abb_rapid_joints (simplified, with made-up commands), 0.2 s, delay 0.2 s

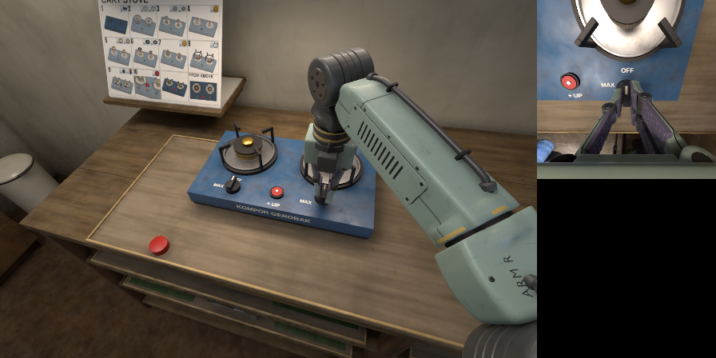R joints 42 96 -78 101 99 -101 -141, 715 82 127, 0 0 -100, 37 -93 0, 11. Torso joints 616. Base. Camera 390 -68 554, 49 46 -74, 62 -78 -8
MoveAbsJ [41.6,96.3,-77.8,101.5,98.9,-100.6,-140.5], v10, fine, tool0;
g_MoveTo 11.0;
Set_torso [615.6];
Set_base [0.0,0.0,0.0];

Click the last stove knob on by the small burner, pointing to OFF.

MoveAbsJ [41.7,96.2,-78.1,101.5,98.5,-100.4,-140.6], v10, fine, tool0;
g_MoveTo 0.2;
Set_base [0.0,0.1,0.0];
